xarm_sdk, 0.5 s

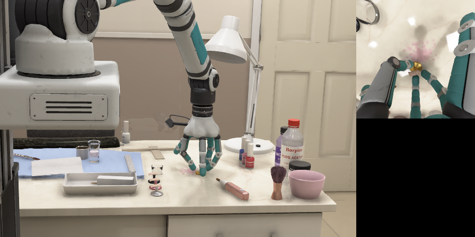R 407 548 25, 0 -1 -100, 98 21 0, 27, tips 0 -22 146, 113 -36 129, 12 18 146, -13 18 146, -113 -36 129. Camera 158 -1004 504, 11 97 -21, 99 -11 3
arm.set_servo_cartesian([407.4, 547.5, 25.1, -180.0, 0.3, 102.1])
arm.set_gripper_position(145)
arm.move_thumb(0.0, -21.6, 146.3)
arm.move_index(112.7, -36.4, 129.1)
arm.move_middle(12.1, 17.6, 146.3)
arm.move_ring(-12.5, 17.6, 146.4)
arm.move_little(-112.7, -36.5, 129.1)

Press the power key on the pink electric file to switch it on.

arm.set_servo_cartesian([443.5, 478.1, 51.3, -180.0, 0.2, 116.8])
arm.set_gripper_position(206)
arm.move_thumb(0.0, -26.9, 146.2)
arm.move_index(112.0, -36.2, 129.7)
arm.move_middle(15.8, 22.3, 146.4)
arm.move_ring(-16.3, 22.2, 146.4)
arm.move_little(-112.0, -36.3, 129.7)
